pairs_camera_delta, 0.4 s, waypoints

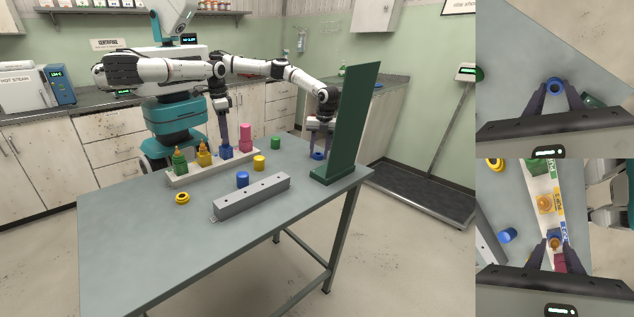R -53 -83 892, 10 86 50, -21 -47 86, 42. L 350 -14 965, 3 87 49, 96 11 -27, 46. Base. Camera 485, -3 -87 -49

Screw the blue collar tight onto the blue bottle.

R: position x=-1 y=-20 z=-13 rotation rx=-0.4 ry=-3.5 rz=-1.9 | L: position x=-9 y=-19 z=-11 rotation rx=+0.0 ry=-0.2 rz=-0.2 grip=-10 | base forward=+0 left=+0 turn_left=+0.0
